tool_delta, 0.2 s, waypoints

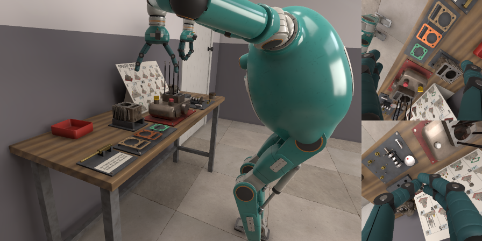R 29 73 1321, -6 100 3, -82 -3 -58, 0, tips 0 -9 146, 12 2 146, -12 8 148. L -87 90 849, 0 100 1, -100 0 -9, 126, tips 0 75 145, 12 -74 147, -12 -74 147. Base. Camera 1063, 1 33 94, 100 -4 0

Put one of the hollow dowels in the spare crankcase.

R518561485499499530500t500506498i500499500m500492497 L500500500500500500500t500500500 B500500500
